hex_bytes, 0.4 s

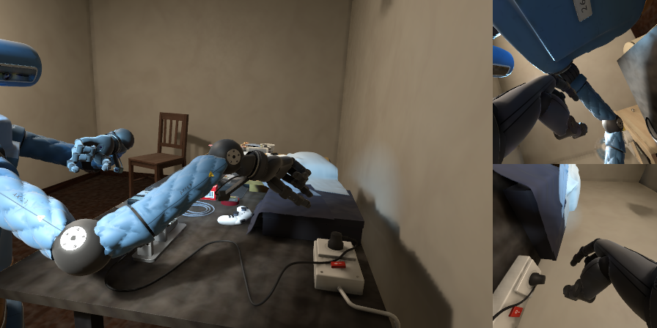R 148 221 697, 82 55 -17, 33 -21 92, 26, tips 17 17 123, 26 76 125, 6 44 75, -13 40 66. L -389 189 783, 48 20 -85, 84 16 51, 32, tips 17 -13 123, 26 -79 125, 6 -44 75, -13 -41 66. Camera 390, 1 21 98, 100 -4 0

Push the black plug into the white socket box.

done
